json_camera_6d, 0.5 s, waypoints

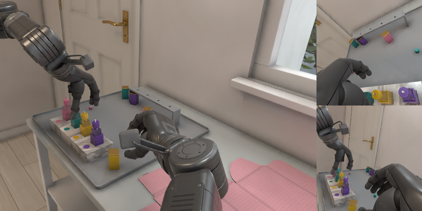R -56 75 551, -58 40 71, 12 -82 56, 36, tips 15 21 124, 21 72 125, 4 72 125, -12 73 122, -28 75 109. L -212 6 749, -5 90 44, -38 39 -84, 82, tips 15 3 124, 23 -93 126, 6 -95 125, -10 -40 66, -21 -39 60. Base. Camera 472, 5 -90 -44
{"right": {"position": [-0.056, 0.075, 0.551], "rotation": [-0.807, -0.410, -0.425, 0.125, -0.821, 0.556], "gripper": 0.036, "thumb": [0.015, 0.021, 0.124], "index": [0.021, 0.072, 0.125], "middle": [0.004, 0.072, 0.125], "ring": [-0.012, 0.073, 0.122], "little": [-0.028, 0.075, 0.109]}, "left": {"position": [-0.212, 0.006, 0.749], "rotation": [0.925, 0.210, -0.317, -0.376, 0.386, -0.842], "gripper": 0.082, "thumb": [0.015, 0.003, 0.124], "index": [0.023, -0.093, 0.126], "middle": [0.006, -0.095, 0.125], "ring": [-0.010, -0.040, 0.066], "little": [-0.021, -0.039, 0.060]}, "base": [0.000, 0.000, 0.000]}

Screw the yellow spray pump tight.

{"right": {"position": [-0.055, 0.076, 0.550], "rotation": [-0.807, -0.410, -0.425, 0.125, -0.822, 0.556], "gripper": 0.037, "thumb": [0.015, 0.021, 0.125], "index": [0.021, 0.072, 0.126], "middle": [0.004, 0.072, 0.125], "ring": [-0.012, 0.073, 0.122], "little": [-0.027, 0.075, 0.109]}, "left": {"position": [-0.212, 0.005, 0.749], "rotation": [0.820, -0.212, 0.532, 0.570, 0.391, -0.722], "gripper": 0.045, "thumb": [0.015, -0.013, 0.124], "index": [0.024, -0.070, 0.125], "middle": [0.006, -0.071, 0.125], "ring": [-0.010, -0.040, 0.065], "little": [-0.021, -0.039, 0.060]}, "base": [0.000, 0.000, 0.000]}
